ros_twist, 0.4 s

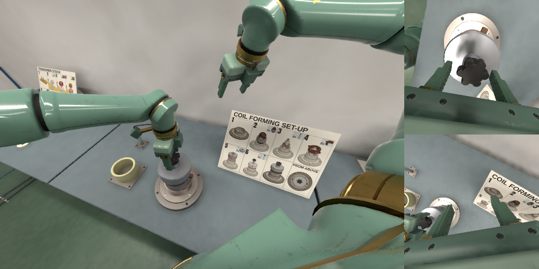R 439 -303 416, 41 -7 -91, -11 -99 3, 70. L 419 -67 222, 0 0 -100, 84 -54 0, 72. Base. Camera 110 -36 618, 65 -31 -69, -44 -90 0

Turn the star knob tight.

right_twist: {linear: {x: 0.000, y: 0.000, z: 0.000}, angular: {x: 0.00, y: 0.00, z: 0.00}}
right_gripper: {position: 0.070}
left_twist: {linear: {x: 0.000, y: 0.000, z: 0.001}, angular: {x: 0.00, y: 0.01, z: 2.18}}
left_gripper: {position: 0.072}
cmd_vel: {linear: {x: 0.000, y: 0.000}, angular: {z: 0.000}}
